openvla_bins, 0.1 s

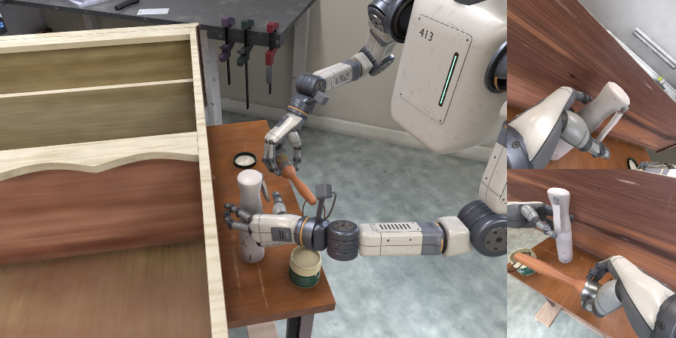R 84 -2 1024, 17 96 24, -95 22 -21, 33, tips 15 21 124, 24 70 125, 6 70 125, -10 41 57, -22 41 52. L -3 76 865, -36 -37 85, 92 -27 28, 96, tips 15 11 123, 23 -100 126, 6 -104 125, -10 -40 67, -21 -39 60. Camera 772, -2 -77 -63

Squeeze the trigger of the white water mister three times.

132 124 112 110 129 120 49 128 128 128 128 128 128 128 128 128 128 128 128 128 128 128 128 128 128 128 128 128 255 128 128 128 128 128 128 128 128 128 128 128 128 128 128 128
